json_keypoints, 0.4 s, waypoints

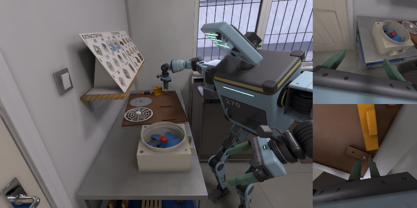R 79 -813 57, 0 0 -100, 14 -99 0, 23. L 550 258 220, 47 -61 -64, -79 -61 1, 110. Base. Camera 910 456 606, -44 -79 -43, -86 51 -6
{"right": {"points": [79.1, -813.7, 177.4, 76.2, -792.2, 57.5, 82.4, -834.4, 57.4]}, "left": {"points": [494.2, 331.1, 296.3, 499.2, 218.1, 220.0, 601.7, 298.1, 219.0]}, "base": [0.0, 0.0, 0.000]}

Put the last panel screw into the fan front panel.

{"right": {"points": [81.9, -813.2, 154.4, 79.0, -792.2, 34.4, 85.1, -834.5, 34.4]}, "left": {"points": [494.0, 332.0, 296.0, 498.9, 218.8, 220.0, 601.5, 298.6, 218.8]}, "base": [0.0, 0.2, 0.000]}
